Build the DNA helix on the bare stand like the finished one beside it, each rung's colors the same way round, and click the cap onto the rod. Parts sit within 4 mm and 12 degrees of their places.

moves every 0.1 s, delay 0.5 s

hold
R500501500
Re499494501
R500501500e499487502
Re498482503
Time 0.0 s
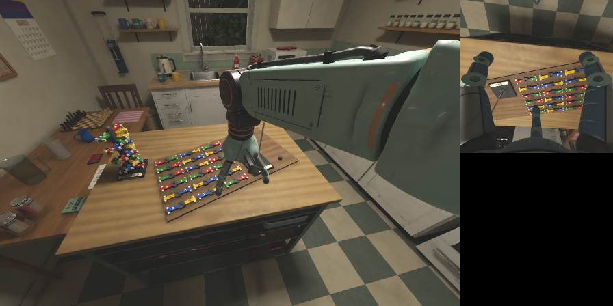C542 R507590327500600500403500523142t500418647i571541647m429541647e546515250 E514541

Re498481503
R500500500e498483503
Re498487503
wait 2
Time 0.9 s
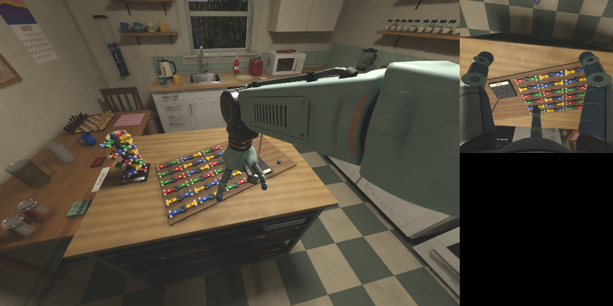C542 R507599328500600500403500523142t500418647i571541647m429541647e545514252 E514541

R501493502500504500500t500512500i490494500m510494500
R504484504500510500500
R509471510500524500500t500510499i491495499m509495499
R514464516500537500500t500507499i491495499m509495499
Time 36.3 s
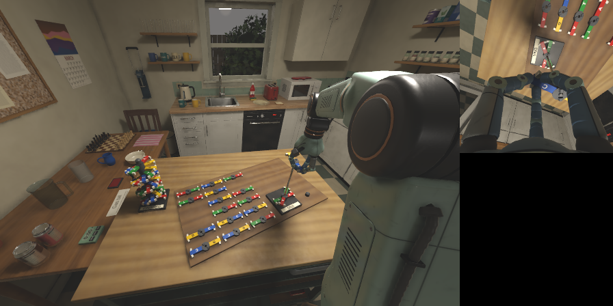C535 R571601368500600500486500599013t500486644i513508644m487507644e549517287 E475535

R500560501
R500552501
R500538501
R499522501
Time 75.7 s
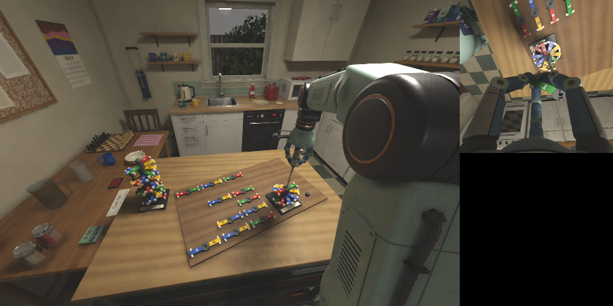C535 R563593370501600500548500588014t500486646i513508646m486508646e547516285 E475535

R500506500
hold
Rt500516492i484488490m516489490
R500500500i483487489m517489490
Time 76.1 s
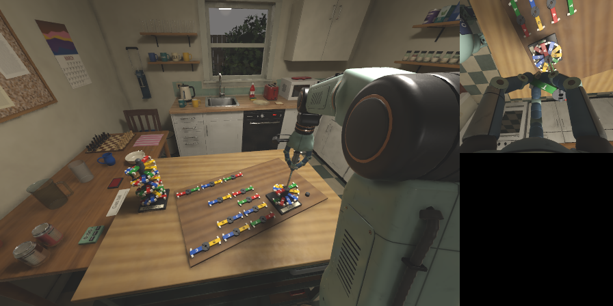C535 R563598370500600500547500588014t500485646i513507646m486507645e547517286 E475535

Rt500517491m517488489
R500501500
R500507500t500516492i483488489m516489490
R500516500
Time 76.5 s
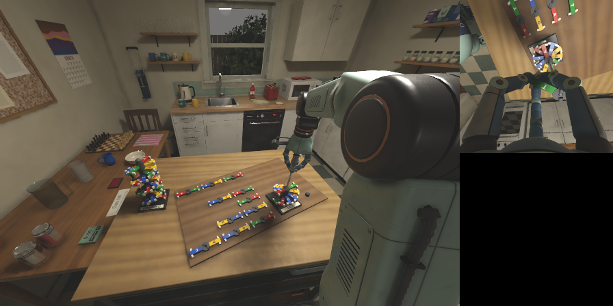C535 R563599370500600500547500588014t500485646i513507646m486507645e547517286 E475535

R500533501
R500551501
R500560501i484488490
R500561501
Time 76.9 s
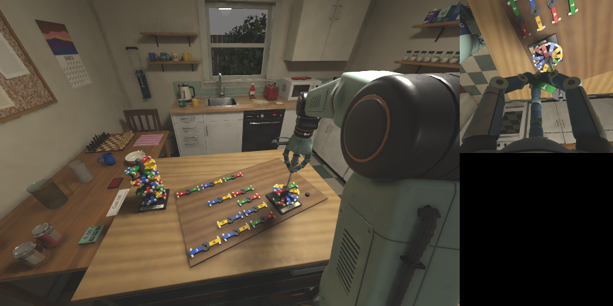C535 R563601370500600500547500588014t500485646i513507646m486507645e547517286 E475535

R500551501t500516492i485489490m515490491
R500538500
R500523500
R500511500t500512494i489492493m511493494
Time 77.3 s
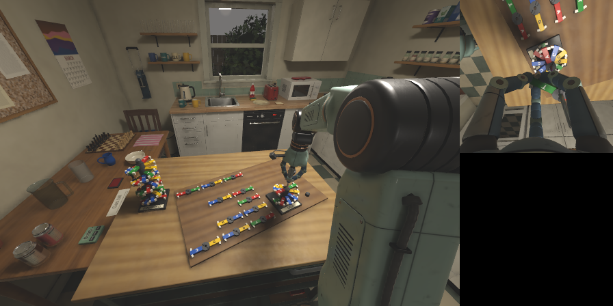C535 R563620370500600499547500588014t500485646i513507646m486507645e548519293 E475535

R500504500t500504498i496497498m504497498
Rt500499500i501500500m499500500
R500499500t500497500i503501500m497501500
R500498500t500495500i504502500m496502500
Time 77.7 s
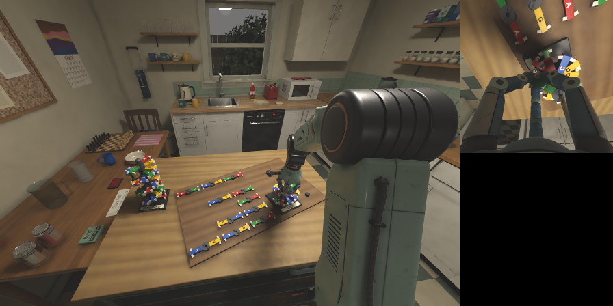C535 R563638370501600500547500588014t500485646i513507646m486507645e549523300 E475535

R500498500t500492500i508505500m492505500
Rm494505501
Rm497503501
Rt500499500i502501501
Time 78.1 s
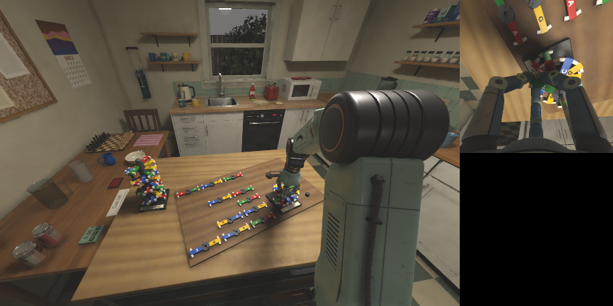C535 R563638370501600500547500588018t500482647i514507646m484508646e549523301 E475535

R500499500
R500495500
R500491500i499500500
R499486499
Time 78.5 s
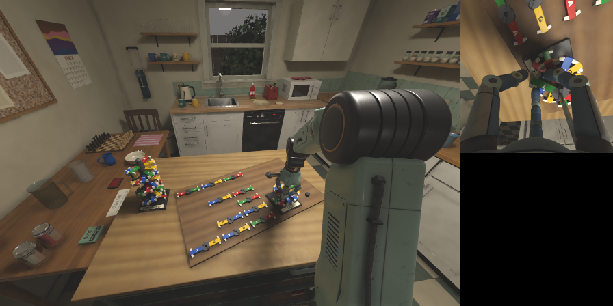C535 R563638370501600500547500588034t500475647i522512646m478512646e549523300 E475535

R495483497500501500500
R481488492500505501500
R466495488500509501500
R453499496500515500500
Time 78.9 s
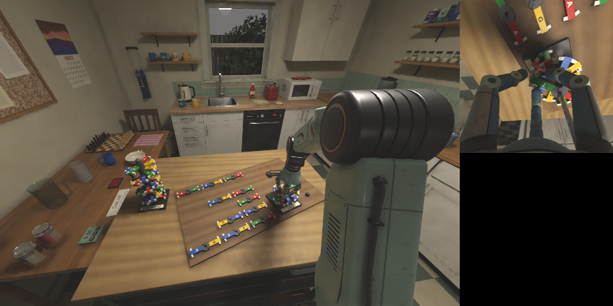C535 R563636370501600500547500588035t500475647i522512647m478512647e549523299 E475535

R446501506500520500500
R442505513500522500500
R443512515500522501500
R445526515500522501500
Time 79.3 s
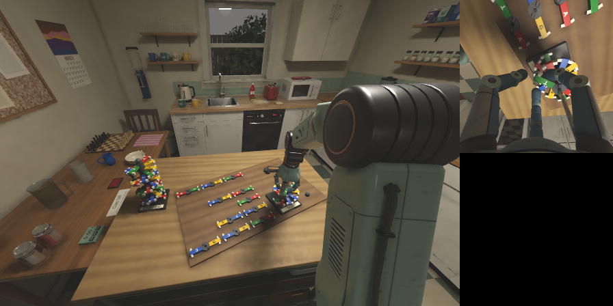C535 R555631367500600500553500585034t500475647i522512647m478512647e546520294 E475535

R450539514500520501500
R463546511501515501500
R476545508501510501500
R488533504
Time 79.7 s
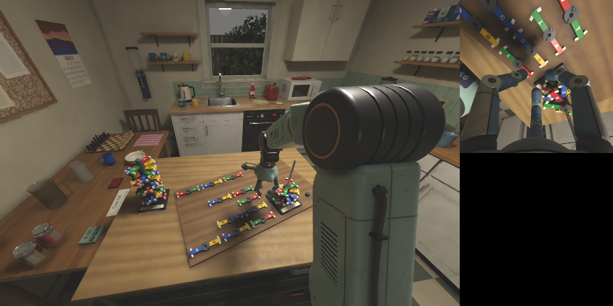C535 R531633371501600500577499564034t500475647i522512647m478512647e539522298 E475535

R496518501
R500507500
hold
R501500500500501500500
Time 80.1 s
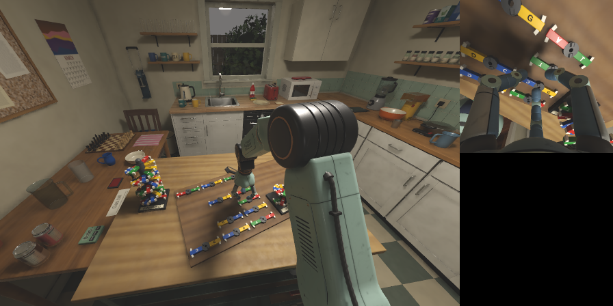C535 R514651375501600500590500544034t500475647i522512647m478512647e531532310 E475535

hold
hold
R500502500
R500506501
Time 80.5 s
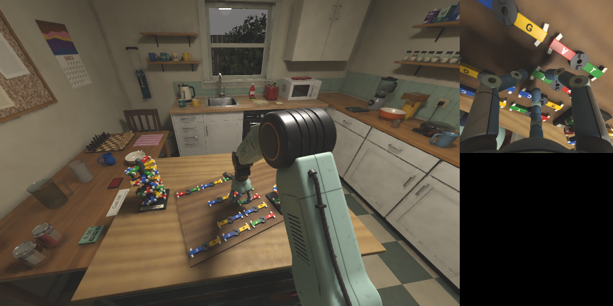C535 R513656375500600500590500544034t500475647i522512647m478512647e530534313 E475535

R500511501
R500515501t500506500i494497500m505497500
R500513500t500504499i497498499m503499499
R500508500t500511496i486492494m513493494
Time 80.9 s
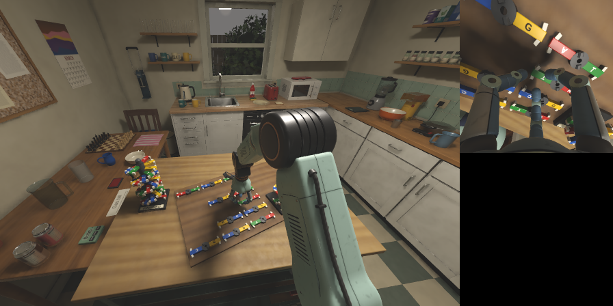C535 R513656375500600500590500543034t500475647i522512647m478512647e530534313 E475535

R500504500t500505500i495497500m504498500
Rt500502501i498499501
Rt500502499i496498498m504498499
R500499500t500512493i483491489m517491489
